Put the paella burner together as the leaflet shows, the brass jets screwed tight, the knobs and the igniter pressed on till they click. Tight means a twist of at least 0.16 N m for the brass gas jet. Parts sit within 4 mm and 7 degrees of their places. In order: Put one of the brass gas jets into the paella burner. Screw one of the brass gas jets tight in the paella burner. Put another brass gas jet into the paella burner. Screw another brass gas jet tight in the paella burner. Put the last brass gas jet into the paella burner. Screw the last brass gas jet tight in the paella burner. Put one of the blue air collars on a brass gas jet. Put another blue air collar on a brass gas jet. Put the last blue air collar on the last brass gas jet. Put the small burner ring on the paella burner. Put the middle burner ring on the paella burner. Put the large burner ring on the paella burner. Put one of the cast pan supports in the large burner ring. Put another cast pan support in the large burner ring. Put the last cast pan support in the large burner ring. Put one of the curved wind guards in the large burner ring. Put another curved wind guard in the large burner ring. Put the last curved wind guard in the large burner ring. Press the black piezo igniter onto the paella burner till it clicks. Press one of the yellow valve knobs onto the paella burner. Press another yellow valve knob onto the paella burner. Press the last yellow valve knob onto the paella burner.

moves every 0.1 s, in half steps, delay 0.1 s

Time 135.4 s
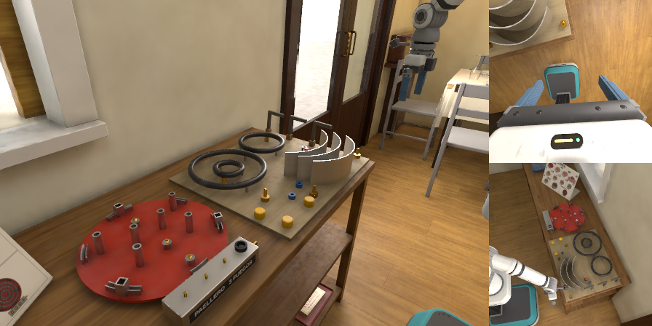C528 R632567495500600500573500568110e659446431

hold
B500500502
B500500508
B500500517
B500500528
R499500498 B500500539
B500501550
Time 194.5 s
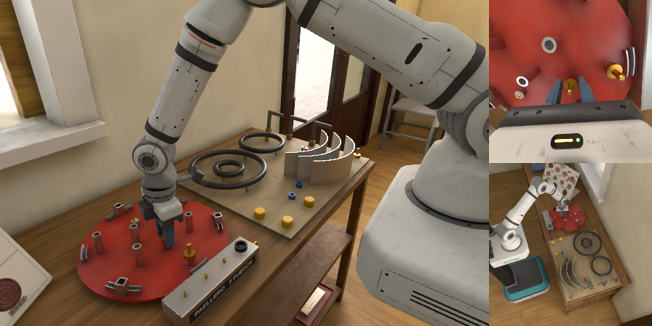C528 R453624391497600505569506428032e507489379

R500500500504384494500
R500498500504384494500
R502498499502384495500
R500500500502384495500
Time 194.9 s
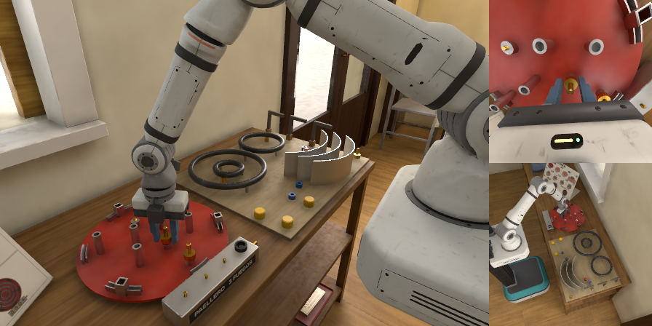C528 R453624391497600505600503502032e507490379

R500500500503384496500
R500500500505384496500
R500500500504384494500
R500500500504384494500
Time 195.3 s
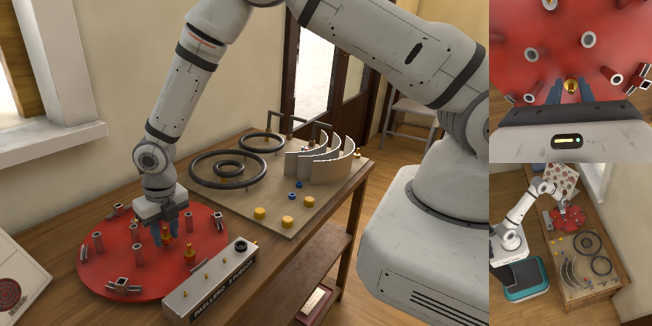C528 R453624391497600505566499575032e507489379

R500500500502384495500
R502498499502384495500
R502498499504384494500
R500500500505384496500
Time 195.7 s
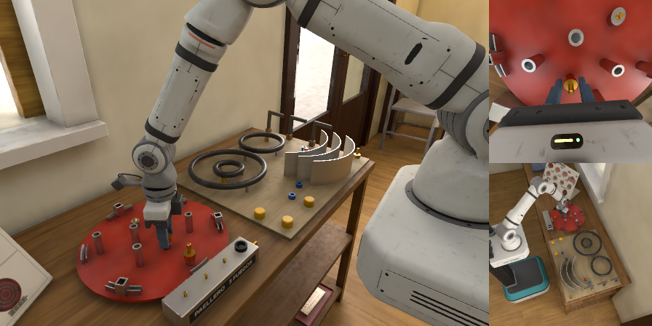C528 R453624391497600504489496599032e507490379

R500500500502384495500
R501500502502384495500
R500500500504384494500
R500500500505384496500
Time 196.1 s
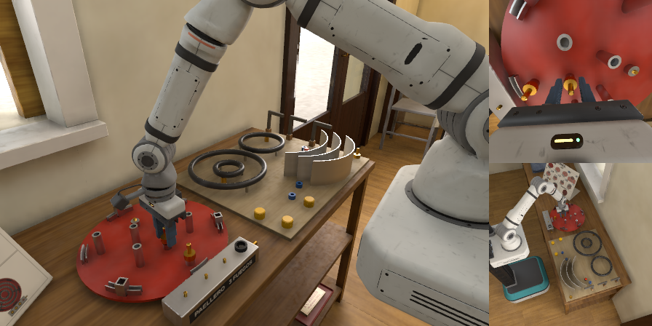C528 R453624391497600504419495558032e507490379

R500498500503384496500
R500498500502384495500
R500500500504384494500
R500500500505384496500
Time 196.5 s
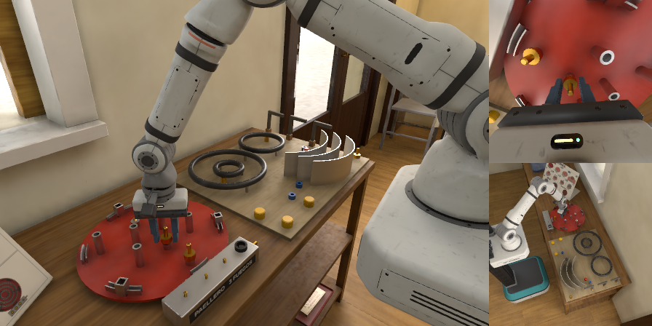C528 R453624391497600504402498479032e507490379

R500500500503384496500
R500498500502384495500
R500500500502392495468
R500500500501430497500
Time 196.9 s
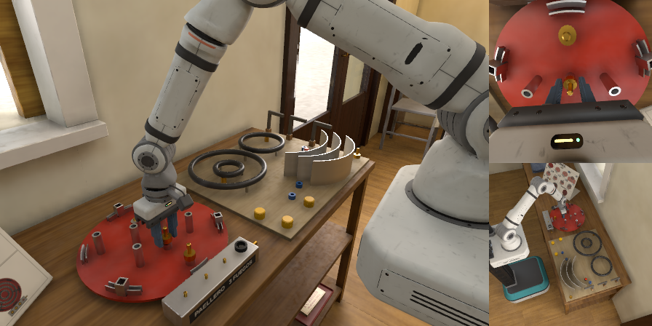C528 R452624391497600505449502414032e507490379

R502500499502472499500
hold
R500498500500500500500
hold
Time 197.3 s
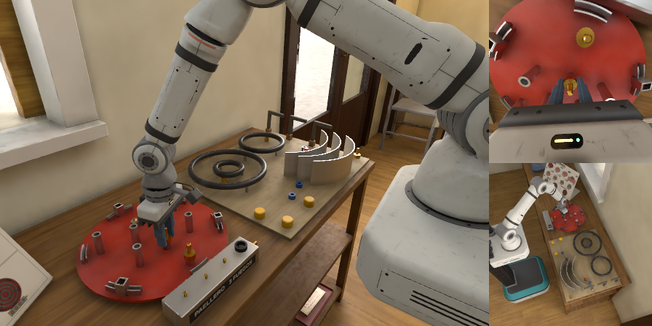C528 R453624391497600505469503405025e507490379

hold
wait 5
R500496500499546503500
R500496500497592504500
R500498500497614504500
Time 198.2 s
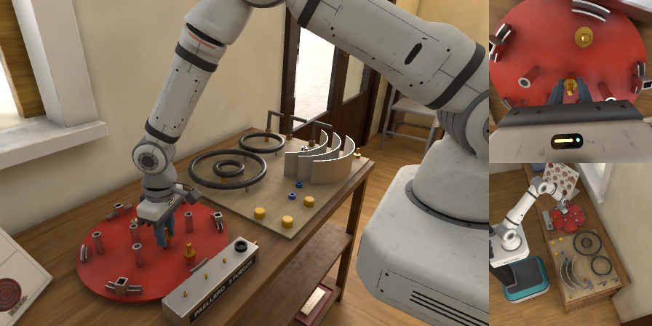C528 R453624391497600504458503409025e507490379

R500498500498616505500
R499498498496616506500
R499498498497616508500
R499498498496616506500
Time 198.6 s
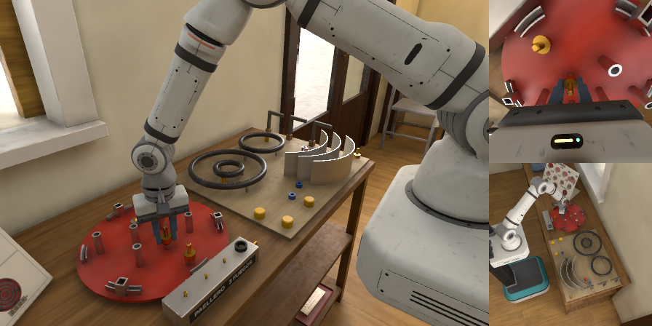C528 R453624391498600505405499469025e507490379

R499498498496616506500
R499498498497618508500
R499498498497618508500
R497498499497616508500
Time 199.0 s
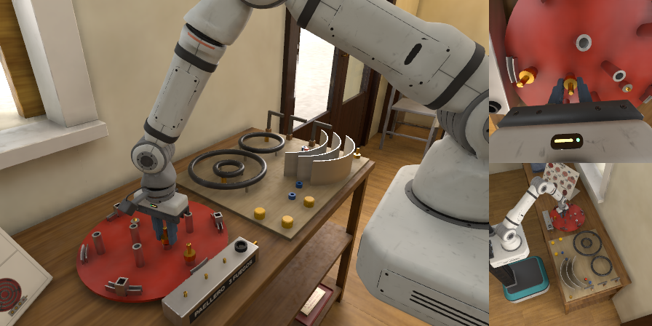C528 R453624391498600505413496549025e507490379

R497498499497616508500
R497498499499616507500
R497498499499616507500
R497498499499616507500
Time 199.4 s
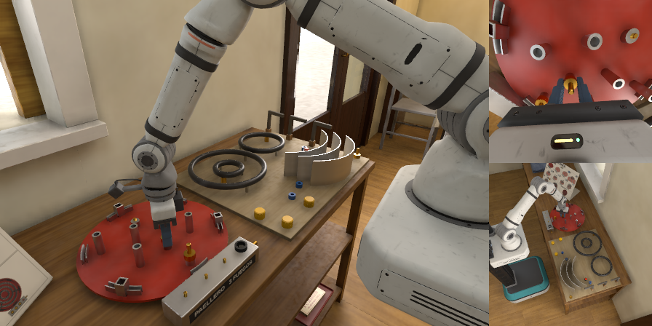C528 R453624391498600504478496598025e507490379

R496498500499616507500
R496498500499616507500
R496498502497616508500
R498498501497616508500
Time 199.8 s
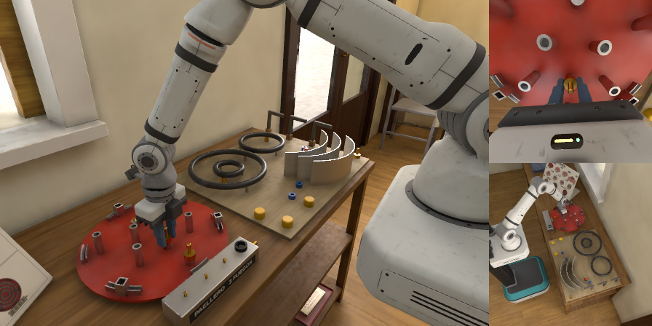C528 R453624391498600505557497582025e507490379

R498498501496618506500
R498500501496616506500
R498500501496616506500
R498500501497616508500
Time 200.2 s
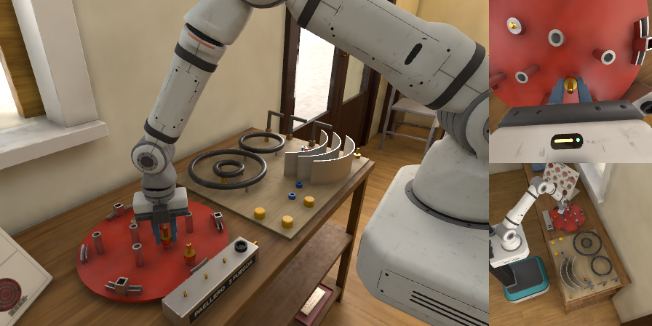C528 R453624391498600504599502513025e507490379

R498500501497616508500
R498500501499616507500
R498500501499616507500
R498500501499616507500
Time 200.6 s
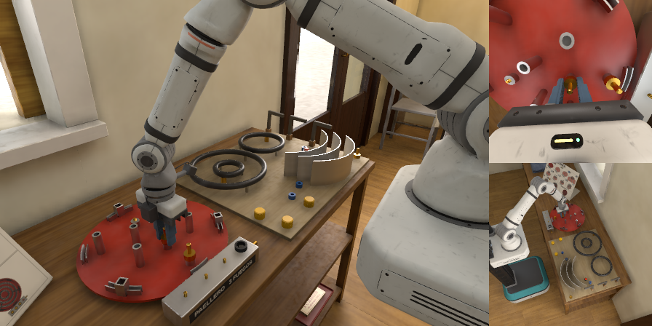C528 R453624391498600504576504435024e507490379

R498500501499610507514
R500500500500570504508
R500500500500528504500
hold
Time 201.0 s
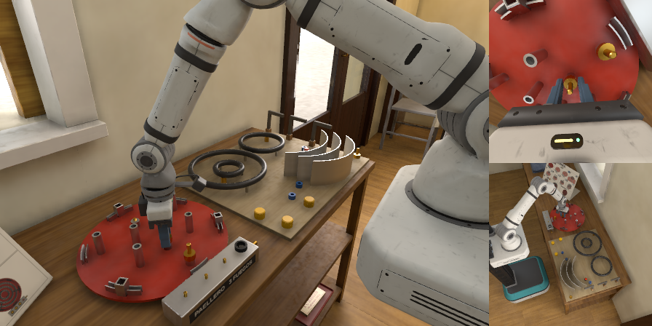C528 R452624391498600504515504401033e507490379

hold
hold
R500500500502492499500
R500500500503454496500
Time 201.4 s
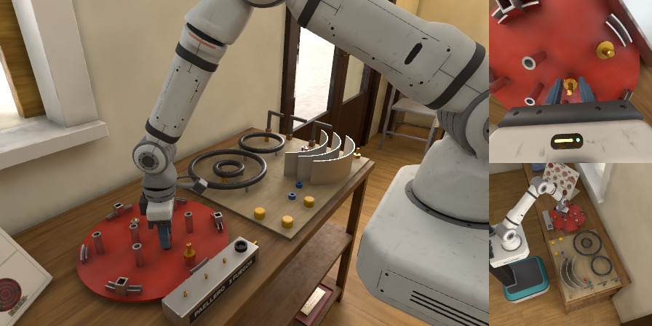C528 R453624391497600504513505401032e507490379

R500500500502412495500
R500500500502388495500
R500498500502384495500
R502498499502384495500
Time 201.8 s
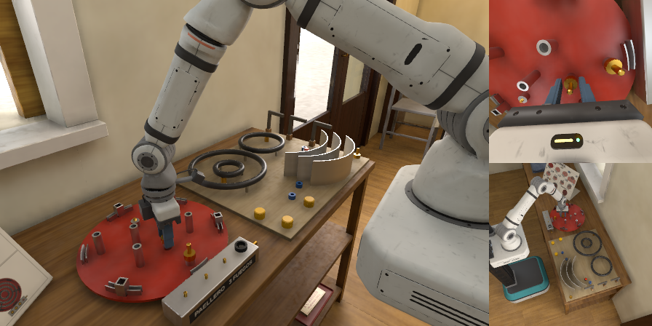C528 R452624391497600504561505421032e507490379

R500498500503384496500
R500500500503384496500
R500500500504384494500
R502500499504384494500
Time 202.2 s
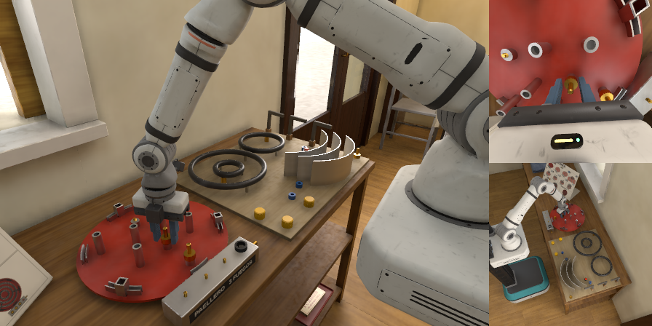C528 R452624391496600504600504491032e507489379

R500500500502384495500
R500500500502384495500
R500500500504384494500
R500500500505384496500
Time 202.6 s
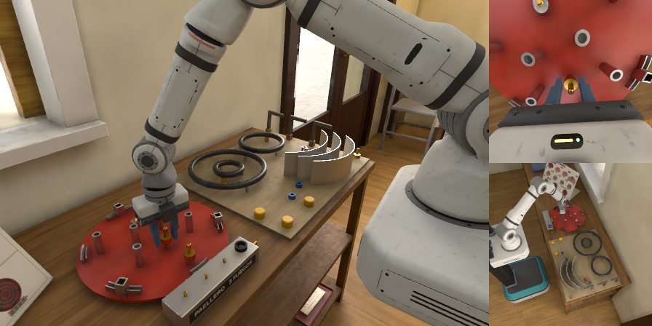C528 R453624391497600504573499568032e507490379

R500498500503384496500
R500498500502384495500
R500500500504384494500
R500500500504384494500
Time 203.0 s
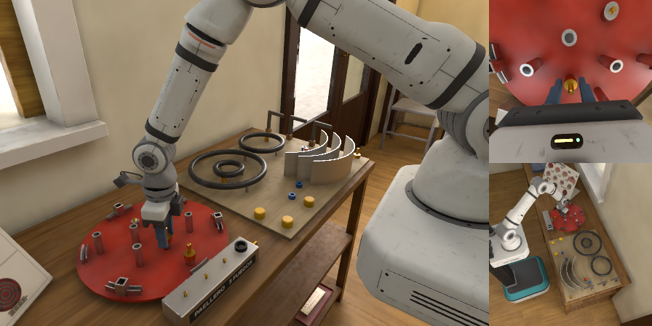C528 R452624391497600504499496600032e507490379

R502500499502384495500
R500498500502384495500
R500500500503384496500
R500500500505384496500
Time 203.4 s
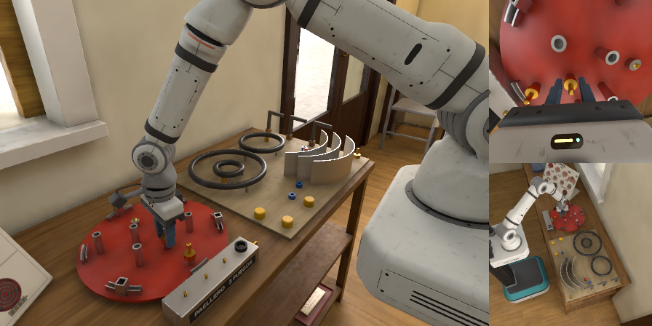C528 R453624391497600504426495567032e507490379

R500500500505384496500
R500498500502384495500
R500498500502384495500
R501500502502384495500
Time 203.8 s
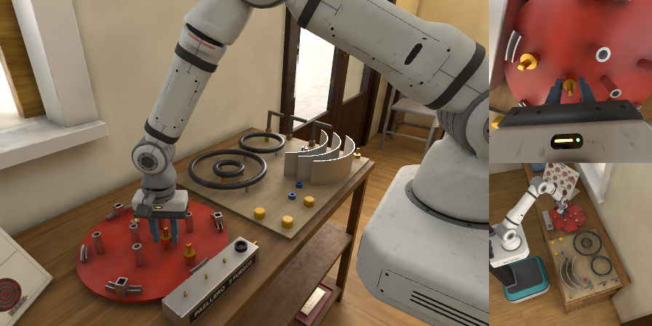C528 R452624391497600504401498490032e507490379

R500500500505384496500
R500500500505384496500
R502498499503390496468
R502500499501430497500
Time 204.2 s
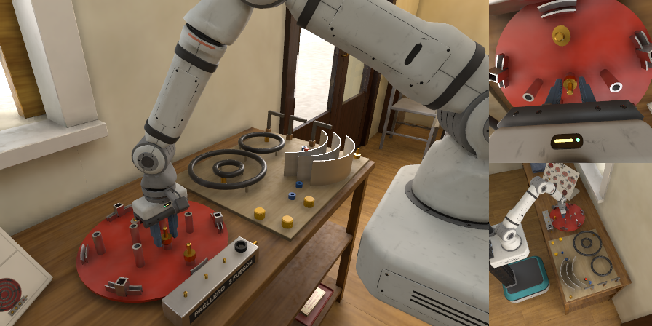C528 R452624391497600505441502420032e507490379

R500500500499472498500
hold
hold
hold
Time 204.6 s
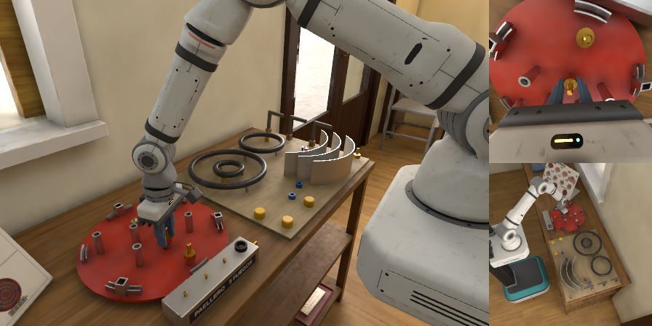C528 R453624391497600504469503405025e507490379

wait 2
R500500500499546503500
R500500500498594505500
R500500500498616505500
R500500500496616506500
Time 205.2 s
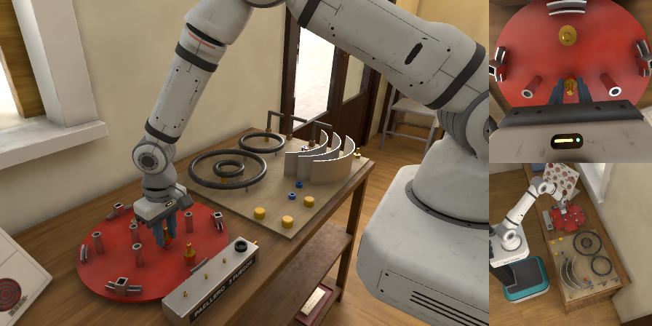C528 R453624391497600505433501426025e507490379

R500500500496616506500
R499500498496616506500
R499500498496616506500
R499500498496616506500
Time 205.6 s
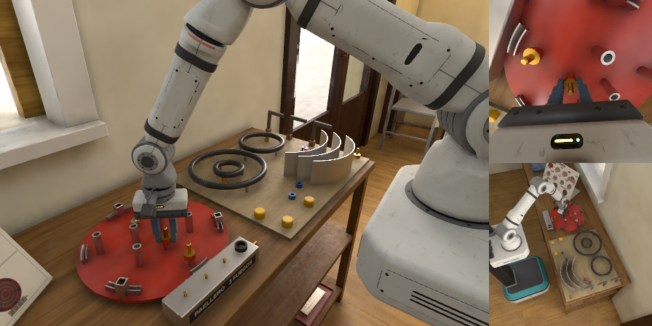C528 R453624391498600505400498500025e507490379

R499500498497616508500
R497500499497618508500
R497500499497618508500
R497500499497616508500
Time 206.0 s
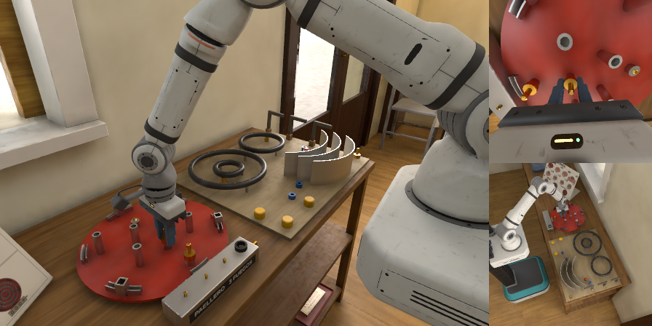C528 R453624391498600504433495574025e507490379

R497500499499616507500
R497500499499616507500
R498500501498616505500
R498500501496616506500
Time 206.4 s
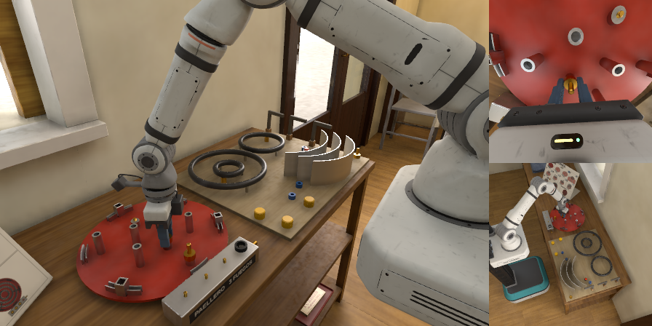C528 R453625391497600505510496599025e507490379

R498500501496616506500
R498500501497616508500
R498500501499616507500
R498500501496618506500
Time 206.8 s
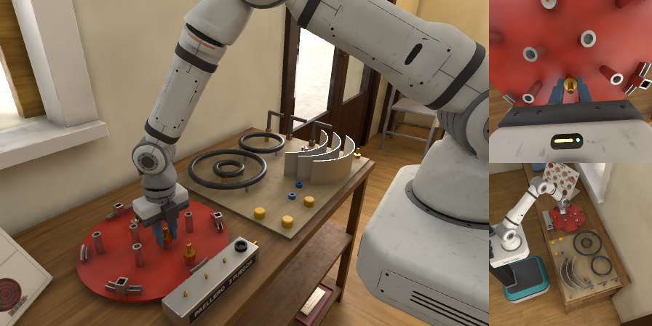C528 R453625391497600505580499560025e507490379

R498500501496618506500
R498500501497616508500
R498500501499616507500
R498500501497616508500
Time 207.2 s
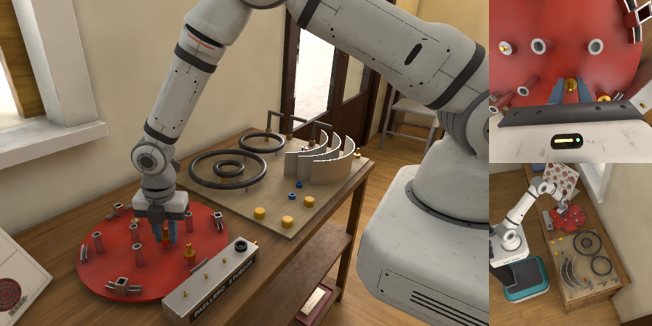C528 R453625391498600505598503481025e506490379

R498500501497616508500
R498500501499616507500
R498500501499618507500
R498500501499610507515
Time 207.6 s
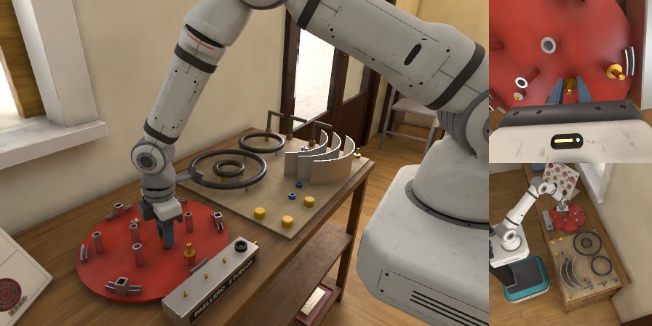C528 R453625391498600504551504414025e506490379

R500500500501570506507
R500500500
R502500499501504502500
R500500500500500500500
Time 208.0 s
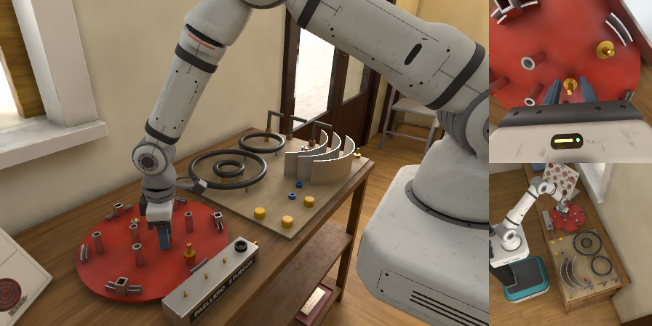C528 R452625391497600505512505401033e507490379

hold
R500500500500492500500
R502498499501454497500
R502498499503412496500
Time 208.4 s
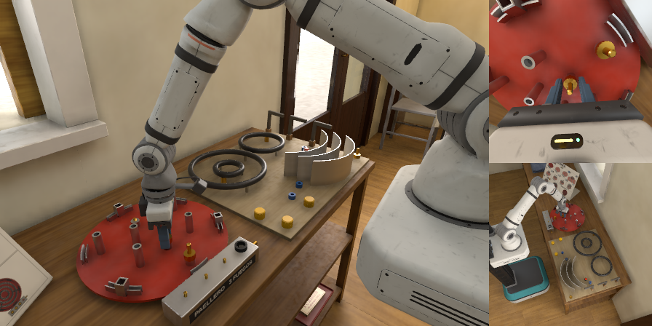C528 R452625391497600504517505402032e507490379

R500500500504388494500
R500500500504384494500
R500500500502384495500
R500500500502384495500
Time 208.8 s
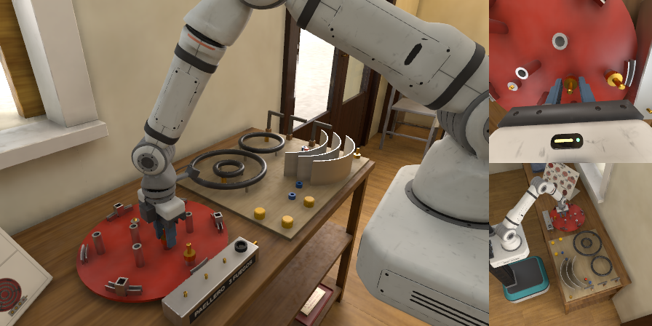C528 R452625391497600505581505442032e506490379

R501500502502384495500
R500500500502384495500
R500498500503384496500
R500498500505384496500
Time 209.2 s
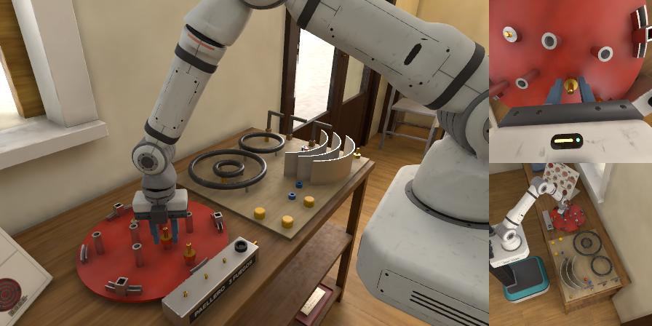C528 R452625391497600504598502521032e507490379

R500500500504384494500
R502500499504384494500
R500500500502384495500
R500498500502384495500
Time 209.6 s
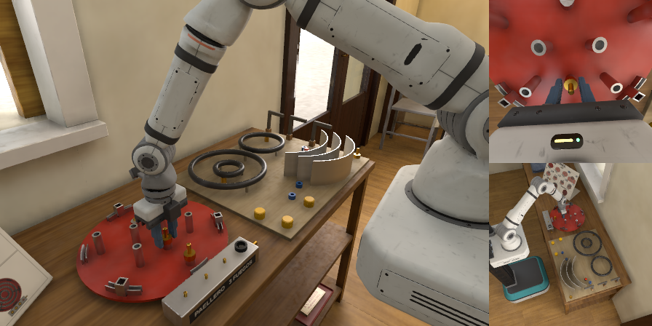C528 R453625391497600505550497587032e507490379

R500500500502384495500
R500500500505384496500
R500500500505384496500
R502498499504384494500
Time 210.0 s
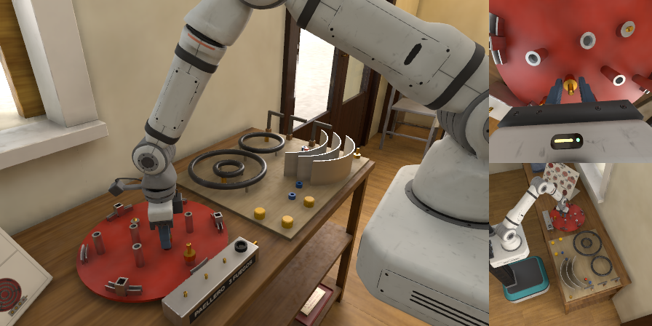C528 R452625391497600505470495595032e507490379

R502500499502384495500
R500500500502384495500
R500500500502384495500
R500498500505384496500
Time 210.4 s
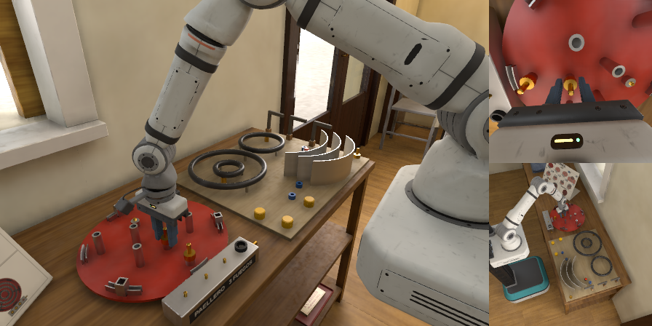C528 R453625391497600504409496542032e507490379

R500498500505384496500
R500500500502384495500
R500500500502384495500
R500500500503384496500
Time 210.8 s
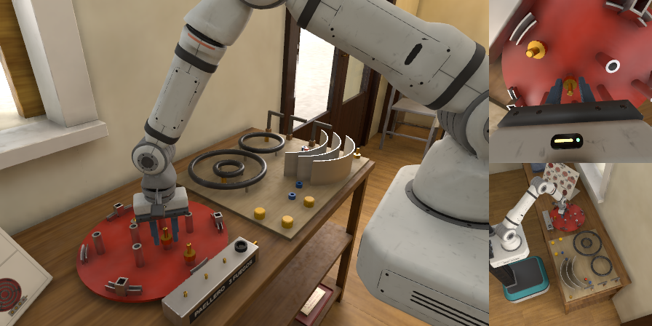C528 R453625391497600504408499461032e507490379

R500498500503384496500
R500500500504392494468
R501500502503430496500
R500500500500472500500
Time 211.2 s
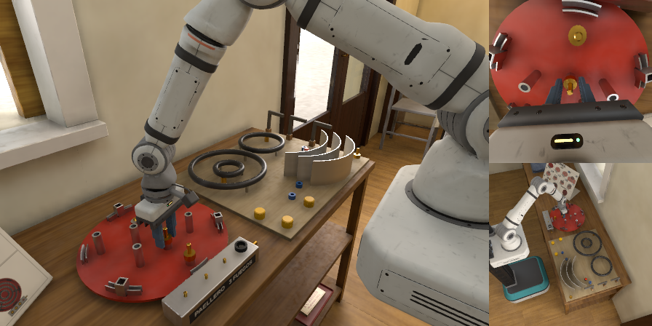C528 R452625391497600505462503407032e507490379

hold
R502500499500500500500
hold
hold
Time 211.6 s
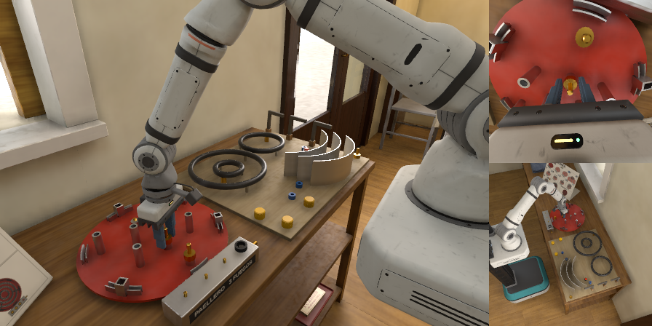C528 R453625391497600504467503406032e507490379

R500498500
hold
hold
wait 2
R500498500499546503500
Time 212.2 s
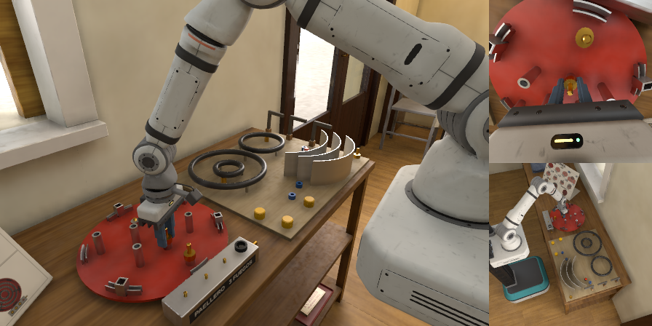C528 R453625391497600504467503406024e507490379

R500498500497592504500
R500498500497614504500
R500500500498616505500
R500500500498616505500
